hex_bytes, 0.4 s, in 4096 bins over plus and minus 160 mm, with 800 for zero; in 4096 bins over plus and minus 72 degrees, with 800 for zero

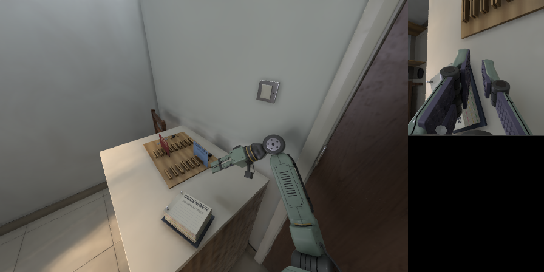R 54 413 439, -78 60 17, 61 66 44, 14. Base. Camera 552, 0 50 86, 100 0 0

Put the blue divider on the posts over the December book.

AF189C85B6BD8756CEE21800800800
